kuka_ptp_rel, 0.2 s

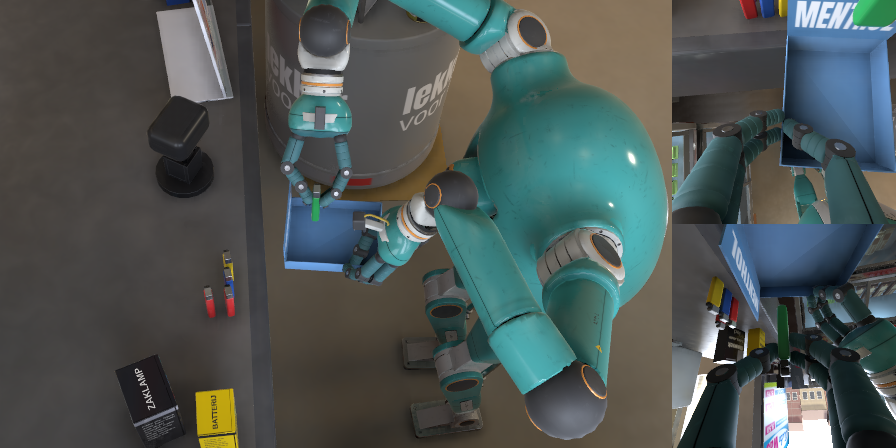R joints 124 46 -66 87 122 -62 -98, 444 121 180, 8 70 -71, -99 13 2, 7, tips 0 -12 145, 12 12 146, -12 12 146. L joints 138 86 -87 137 -78 78 -18, 381 179 64, 46 -6 -88, -14 -99 0, 0, tips 0 6 144, 12 -8 146, -12 -7 146. Torso joints 460. Camera 543 754 1163, -11 -51 -86, -99 10 7

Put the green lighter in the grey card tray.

R: PTP_REL {A1 -1.70, A2 0.45, A3 -1.52, A4 6.77, A5 -4.54, A6 4.79, A7 5.62}
R: GRIP(0.0)
L: PTP_REL {A1 -0.05, A2 -0.04, A3 -0.04, A4 -0.12, A5 -0.04, A6 -0.03, A7 -0.09}
